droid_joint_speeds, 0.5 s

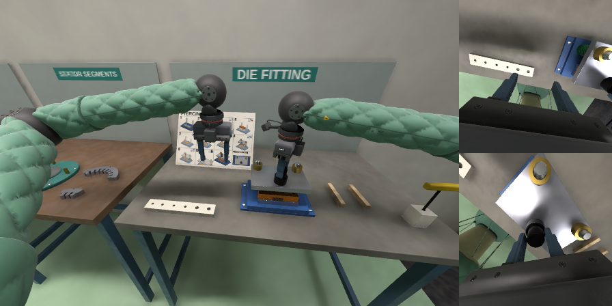R joints 99 42 -82 124 -78 97 -161, 598 -93 170, 2 0 -100, 90 -43 2, 37. L joints 103 47 -81 125 107 -99 -97, 583 137 207, 0 0 -100, 5 -100 0, 70. Torso joints 537. Base. Camera 152 15 473, 86 14 -49, 16 -99 0

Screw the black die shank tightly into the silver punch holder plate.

[0.00, 0.00, 0.00, 0.00, 0.00, 0.00, -0.03, 1.00, 0.00, 0.00, 0.00, 0.00, 0.00, 0.00, 0.00, 0.37, 0.000, 0.000, 0.000, 0.000]
